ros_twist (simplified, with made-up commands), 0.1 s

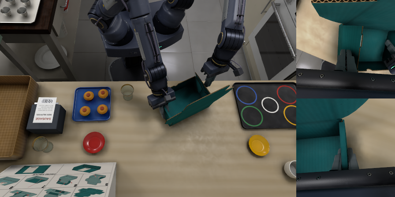R 585 -65 22, 56 7 -83, 14 -99 0, 9. L 537 139 124, 21 -15 -97, 13 -97 18, 1. Base. Camera 834 -274 875, -37 17 -91, 32 94 5

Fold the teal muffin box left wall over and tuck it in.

right_twist: {linear: {x: 0.000, y: 0.000, z: 0.000}, angular: {x: 0.00, y: 0.00, z: 0.00}}
right_gripper: {position: 0.007}
left_twist: {linear: {x: 0.029, y: 0.012, z: -0.096}, angular: {x: 0.02, y: -0.39, z: 0.05}}
left_gripper: {position: 0.041}
cmd_vel: {linear: {x: 0.000, y: 0.000}, angular: {z: 0.00}}
